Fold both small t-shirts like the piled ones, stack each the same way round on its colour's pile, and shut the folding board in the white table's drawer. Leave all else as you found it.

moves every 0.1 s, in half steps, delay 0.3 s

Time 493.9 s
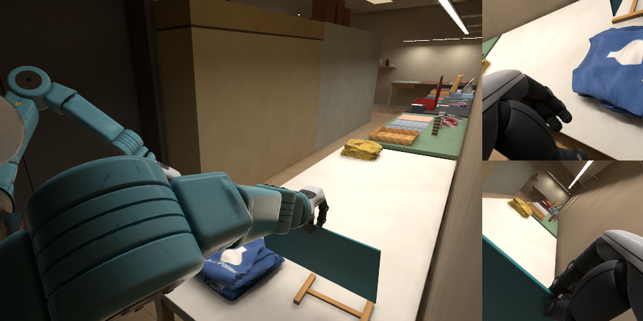C520 R535584383531588535558453566000t515533623i521546624m503547625e475527290 L439603447501600500404501471034t515478624i521428625m504428625e355514442

R496482501e496494496
R493476502e494492494
R492474500500502500500e491488497
R490472502m503488492e489484500
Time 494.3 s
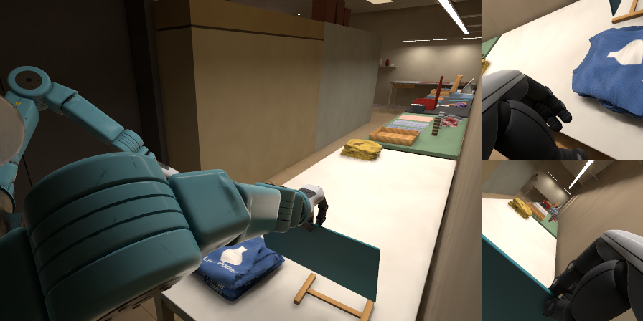C520 R535582383531588535558453566000t515533623i521546624m503547625e474526290 L439603447501600500404501471034t515478624i521428625m504428625e355514442

R492474503e489486500
R494480500e492490500
R497486500
hold
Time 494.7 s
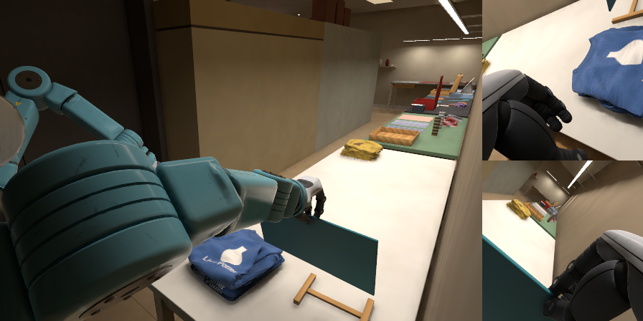C520 R533577384531588535559453566000t515533623i521546624m503547625e472523290 L439603447501600500404501471034t515478624i521428625m504428625e355514442

hold
hold
B501502500
B502508501
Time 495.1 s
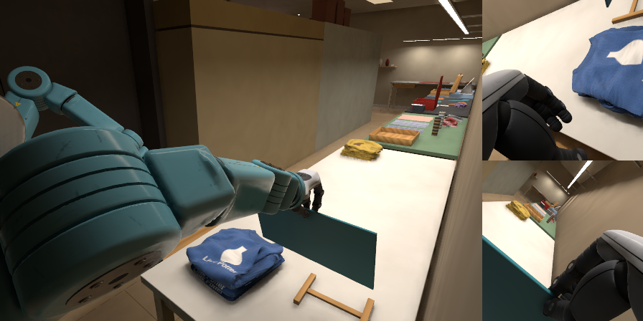C520 R532575384531588535559453566000t515533623i521546624m504547625e471522290 L439603447501600500404501471034t515478624i521428625m504428625e355514442

R499500501500502500500 B504517502
B507526504
B509534505
B510541505
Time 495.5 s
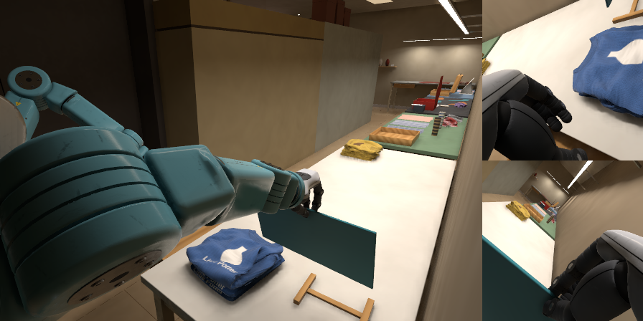C520 R532575386531588535559453566000t515533623i521546624m504547625e470522293 L439603449501600500404501471034t515478624i521428625m504428625e354514446

B511548506
B513554507
B514558508
B515561508
